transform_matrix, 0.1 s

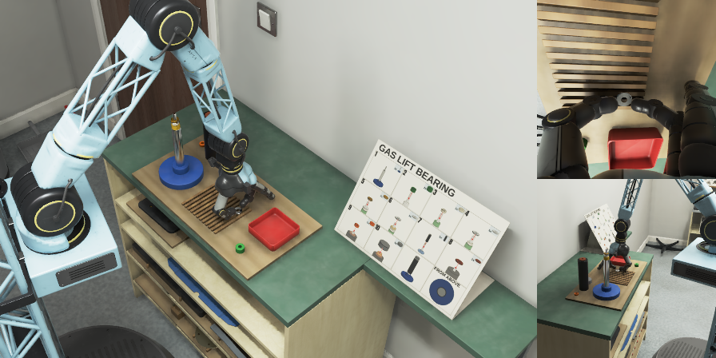R 567 70 829, 9 3 -100, 96 27 9, 19, tips 0 -25 158, 30 102 174, 0 17 161, -30 102 174. Camera 26 -1191 2269, 33 64 -69, 89 -45 0
matrix: -0.269 0.959 0.089 0.567 0.963 0.268 0.026 0.070 0.001 0.092 -0.996 0.829; gripper: 0.019; thumb: 0.000 -0.025 0.158; index: 0.030 0.102 0.174; middle: 0.000 0.017 0.161; ring: -0.030 0.102 0.174

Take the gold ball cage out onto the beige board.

matrix: -0.269 0.959 0.089 0.567 0.963 0.267 0.026 0.070 0.001 0.093 -0.996 0.842; gripper: 0.028; thumb: 0.000 -0.030 0.158; index: 0.030 0.114 0.165; middle: 0.000 0.024 0.161; ring: -0.030 0.114 0.165
